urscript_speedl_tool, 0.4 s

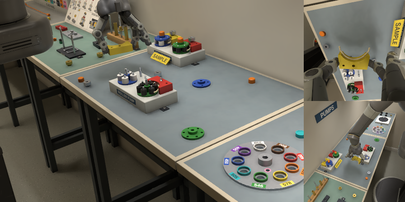R -159 475 1449, 4 99 -11, 93 0 37, 77, tips 0 -53 175, 30 103 173, 0 47 178, -30 95 176. Base. Camera 602, -4 44 90, 100 10 0

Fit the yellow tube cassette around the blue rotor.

speedl(in_tool([-0.131, 0.016, 0.017, -0.23, -0.01, -1.97]), a=5)
rq_move(150)
set_thumb([0.000, 0.000, 0.000])
set_index([0.000, 0.000, 0.000])
set_middle([0.000, 0.000, 0.000])
set_ring([0.000, 0.000, 0.000])
set_base([0.000, 0.000, 0.000])
